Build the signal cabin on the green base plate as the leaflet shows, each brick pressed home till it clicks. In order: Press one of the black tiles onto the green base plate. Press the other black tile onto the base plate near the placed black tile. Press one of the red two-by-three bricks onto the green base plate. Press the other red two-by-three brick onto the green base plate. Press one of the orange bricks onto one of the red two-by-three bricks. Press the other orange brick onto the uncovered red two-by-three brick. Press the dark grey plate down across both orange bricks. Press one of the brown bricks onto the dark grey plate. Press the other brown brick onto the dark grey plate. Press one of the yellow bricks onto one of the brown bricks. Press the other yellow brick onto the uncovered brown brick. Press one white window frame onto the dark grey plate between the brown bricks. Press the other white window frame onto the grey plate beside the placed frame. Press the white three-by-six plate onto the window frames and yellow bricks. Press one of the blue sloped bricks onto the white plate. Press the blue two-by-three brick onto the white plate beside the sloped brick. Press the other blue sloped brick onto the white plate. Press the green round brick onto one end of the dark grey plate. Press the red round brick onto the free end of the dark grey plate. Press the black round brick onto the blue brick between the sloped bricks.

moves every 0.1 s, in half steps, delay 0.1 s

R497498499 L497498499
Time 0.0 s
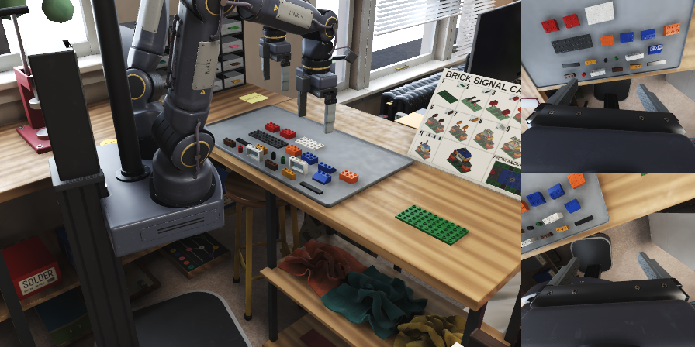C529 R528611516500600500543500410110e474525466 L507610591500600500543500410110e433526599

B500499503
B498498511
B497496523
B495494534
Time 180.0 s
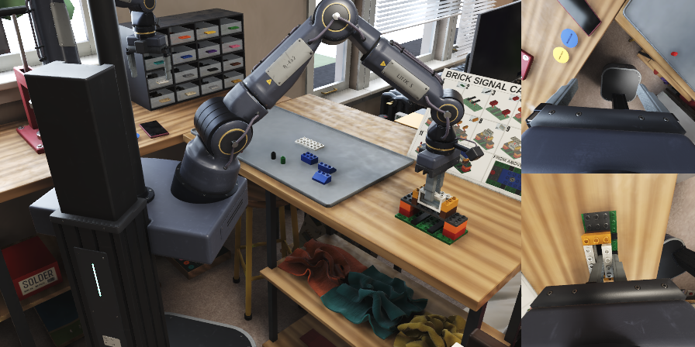C529 R599653494501600500422501438014e537550514 L409610616500600500596500471110e365525556

R497502499
R497502499
R497502499
hold
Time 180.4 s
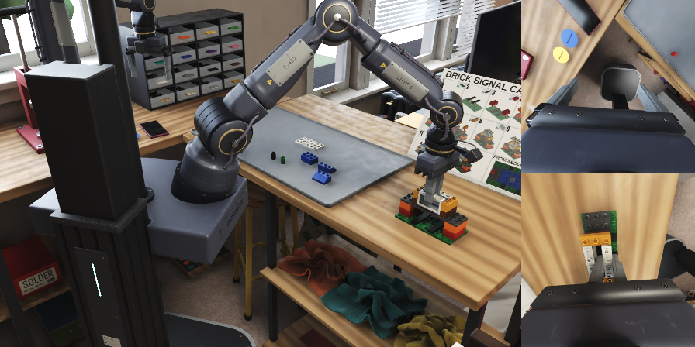C529 R598654494501600500422501438014e537550514 L409610616500600500596500471110e365525556

R499502498
R499508498
R499516498
R499522498
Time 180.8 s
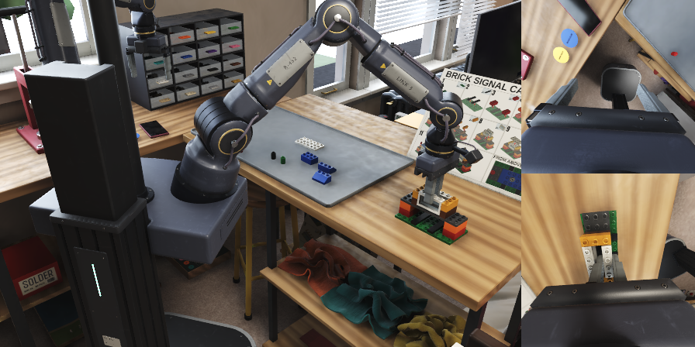C529 R598655494501600500422501438014e538551514 L408610616500600500596500471110e365525556

R497522499
R497522499
hold
R497512499
R497502499
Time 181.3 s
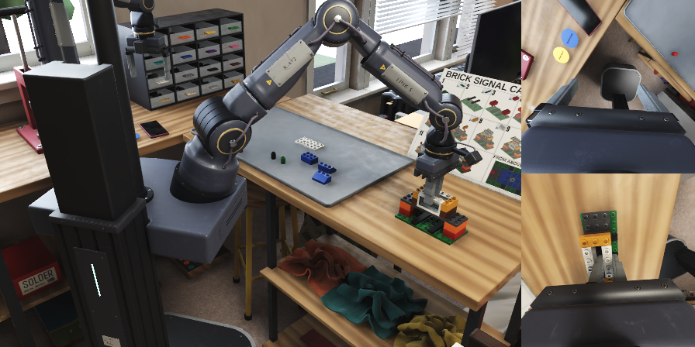C529 R598656494501600500422501438014e538551514 L408610616500600500596500471110e365525556

R497498499
hold
hold
hold
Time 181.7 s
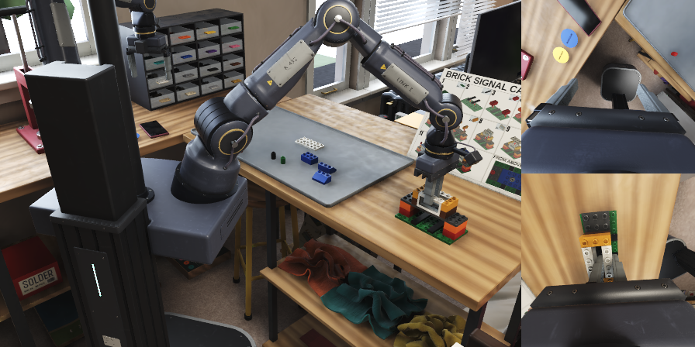C529 R598656494501600500422501438014e537551514 L409610616500600500596500471110e365526556

R497498499502500499510
R497498499502500499507
R497498499500500500500
hold
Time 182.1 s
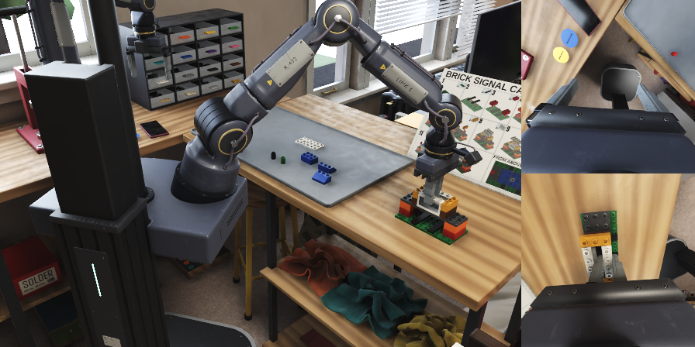C529 R598656494501600501422501438014e537551514 L409610616500600500596500471110e365525556

hold
R499498498
R499496498
R497486499
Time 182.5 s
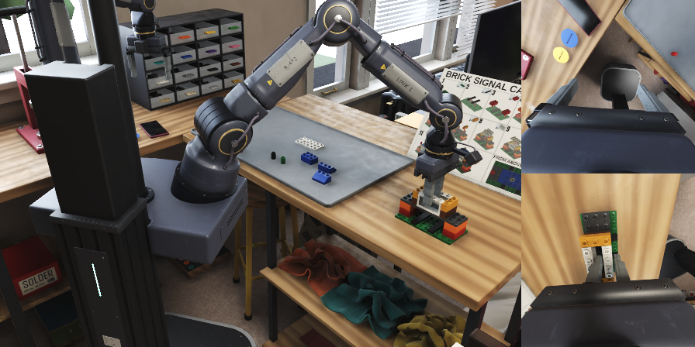C529 R598655494501600500422501438021e537551514 L409610616500600500596500471110e365525556

R495470504
R485452525
R472444549
R457454576
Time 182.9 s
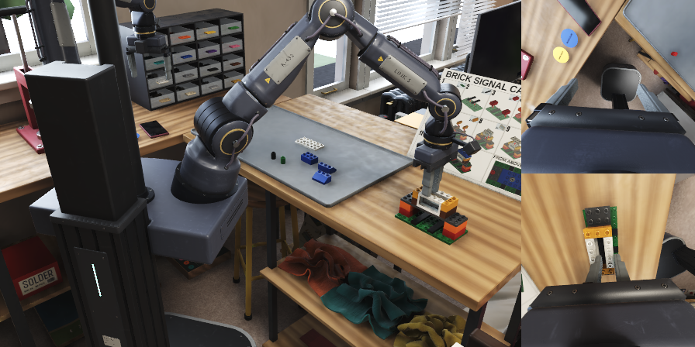C529 R596647499501600501422501438021e532545515 L409610616500600500596500471110e365525556

R447470594
R443486603
R445494602500498500500
R446500601
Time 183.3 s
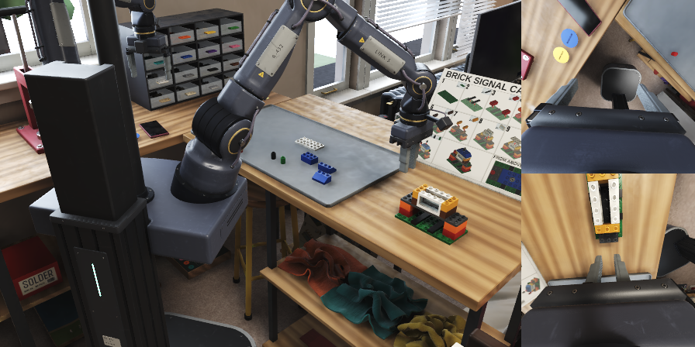C529 R585644520501600500422501437021e522538520 L409610616500600500596500471110e365525556

R444506605
R445510602
R445510604501498502500
R445512602
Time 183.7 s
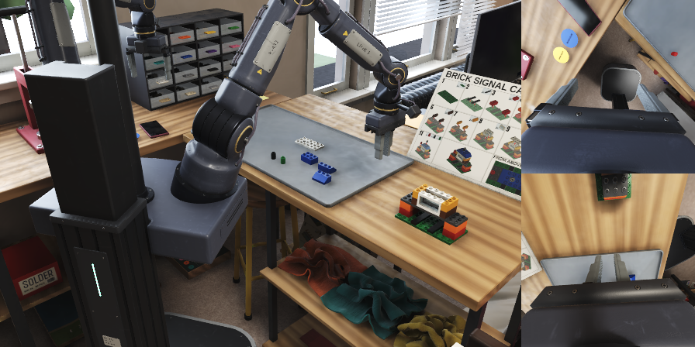C529 R574645542501600500423501437021e515536527 L409610616500600500596500471110e365525556

R445514602e470508554
R445516602500498500500
R446518601
R445520602
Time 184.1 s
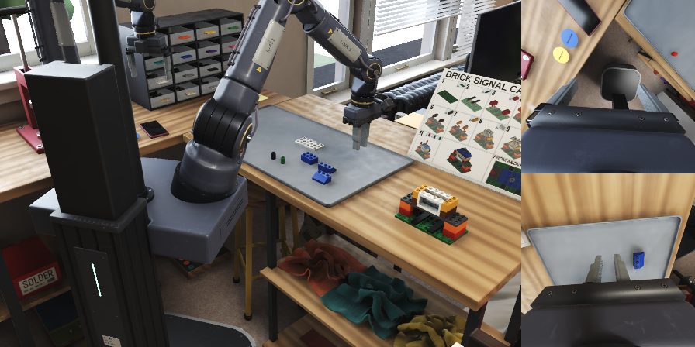C529 R565649561501600500423500436021e511538536 L409610616500600500596500471110e365525556

R447520598
R446522601
R447524598500498500500
R447526598
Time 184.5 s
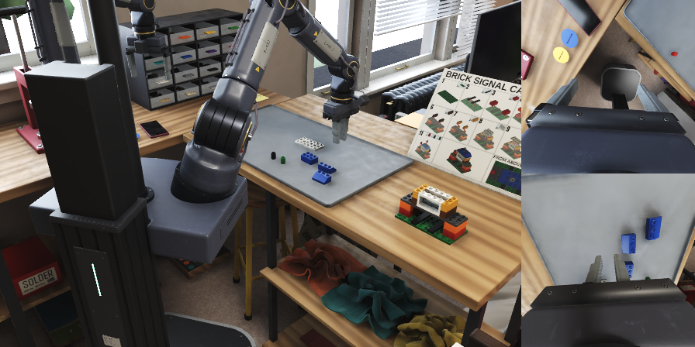C529 R553654585500600500424500435021e503544550 L409610616500600500596500471110e365525556

R446526599
R447528597
R447532598503498501500
R455532586
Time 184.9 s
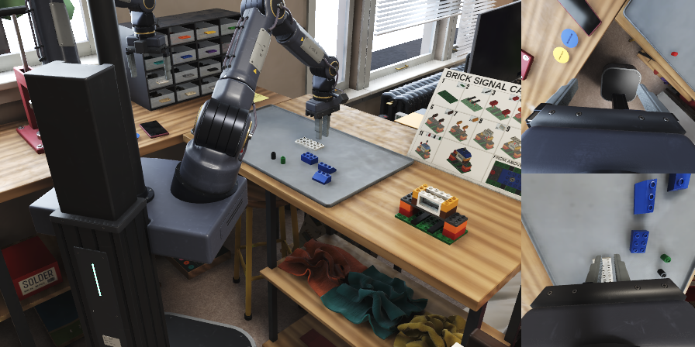C529 R543660603500600500424500435021e498551559 L408610616500600500596500471110e365525556

R464530568
R474526548500500500500
R484520527
R494510510
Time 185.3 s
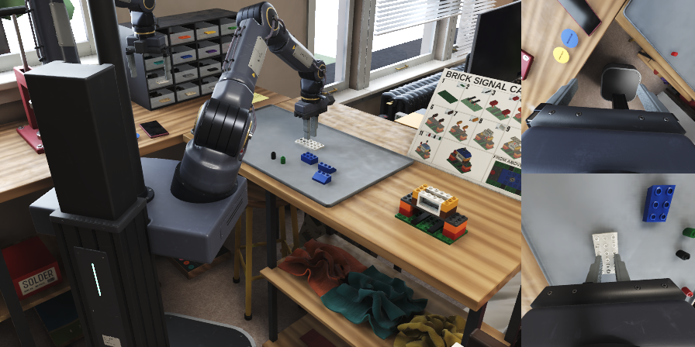C529 R536666617500600499424500435021e495561568 L408610616500600500596500471110e365525556

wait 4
R501498497
hold
R501498497
hold
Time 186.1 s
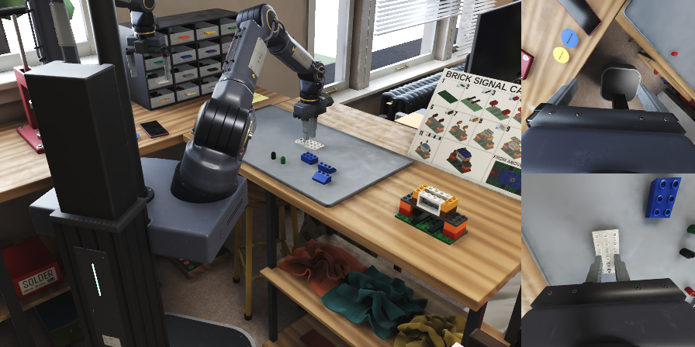C529 R536667617500600500424500435021e495562568 L408610616500600500596500471110e365525556

hold
R502498499500500500539
hold
R499500498
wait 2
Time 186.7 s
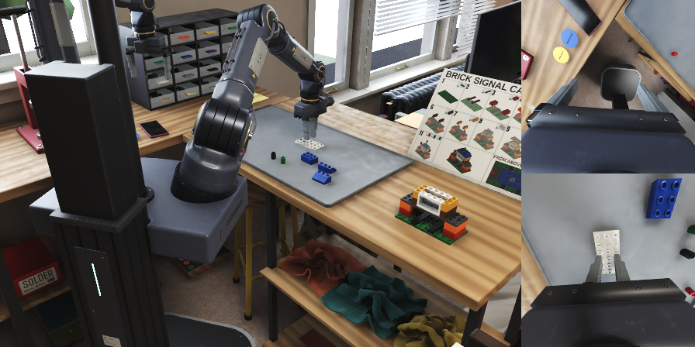C529 R536667617500600500424500435025e495562569 L408610616500600500596500471110e365525556

hold
hold
hold
R499504498
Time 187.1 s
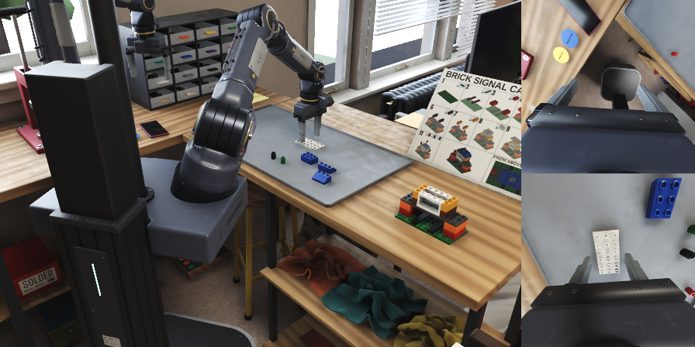C529 R536667617500600500424500435060e495562569 L408610616500600500596500471110e365525556

R501514497
R501524497
R502528499
R500522500
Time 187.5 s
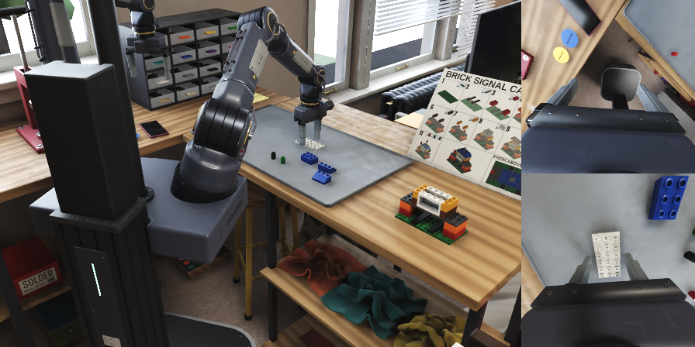C529 R536671617500600500424500435060e495564569 L408610616500600500596500471110e365525556

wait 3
R499498498500500500460
R499498498500500500460
R499498498500500500460
hold
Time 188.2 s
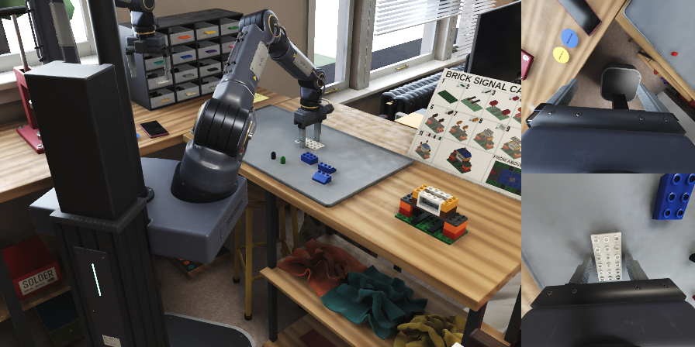C529 R536673617500600500424500435060e496565570 L408610616500600500596500471110e365525556

hold
R499498498502500499460
R499498498502500499490
R499498498500500500490
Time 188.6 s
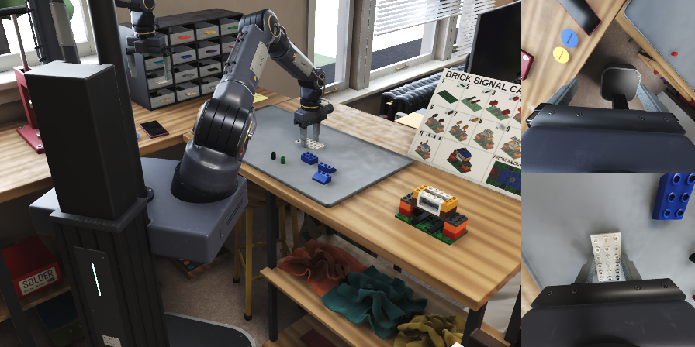C529 R536673617500600500424500435046e496565570 L408610616500600500596500471110e365525556

R503494496500500500490
R505482491
R514468473
R525458450
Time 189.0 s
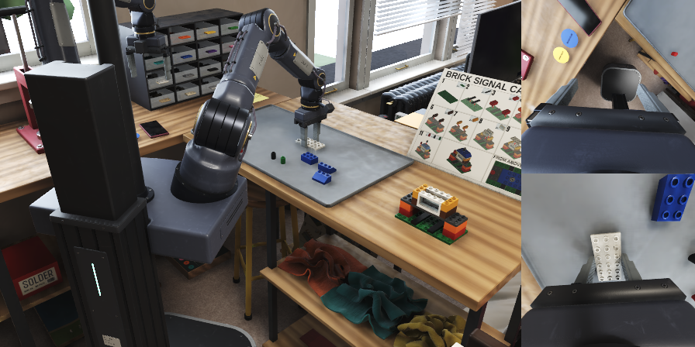C529 R537671616500600500424500435046e496562568 L408610616500600500596500471110e365525556

R538454426
R546454411
R552458404
R554462401498502501500
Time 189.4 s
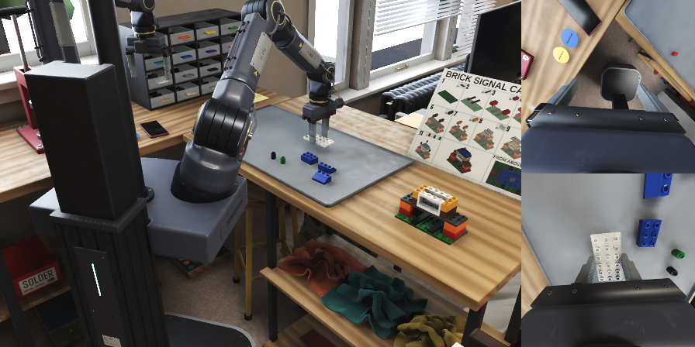C529 R545662601500600501424501435046e501551559 L408610616500600500596500471110e365525556

R553466402
R553470402
R553472402500502500500
R553474402
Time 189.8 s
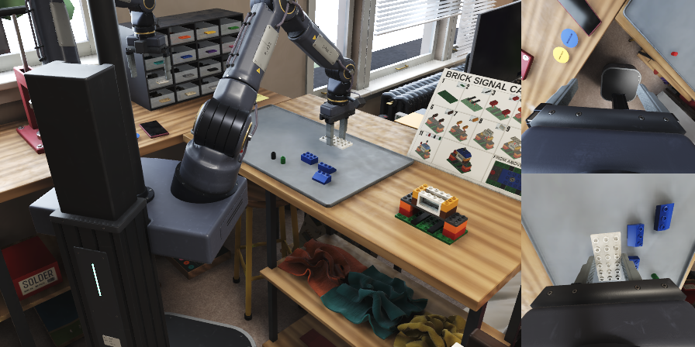C529 R556655581500600500424500435046e507544547 L408610616500600500596500471110e365525556

R554474399
R552476400
R554478399
R555480396499502498500
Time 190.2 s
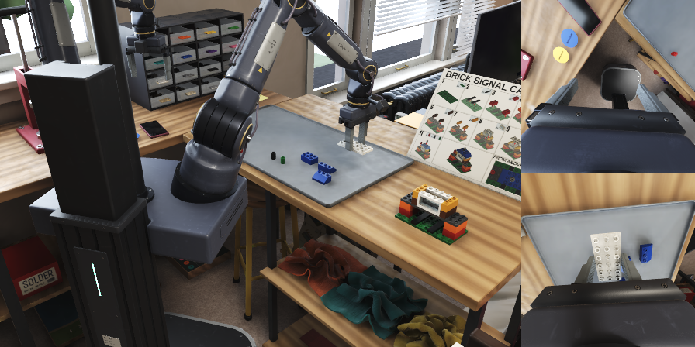C529 R566651563500600500423500436046e512540539 L409610616500600500596500471110e365525556

R554480399
R552482400500502500500
R553484402
R553486402
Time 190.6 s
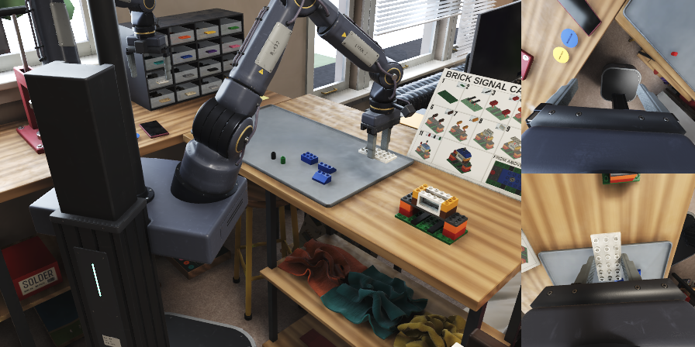C529 R579647539500600500423500437046e519539527 L409610616500600500596500471110e365525556

R554486399
R554488399499502498500
R554492399
R555498396
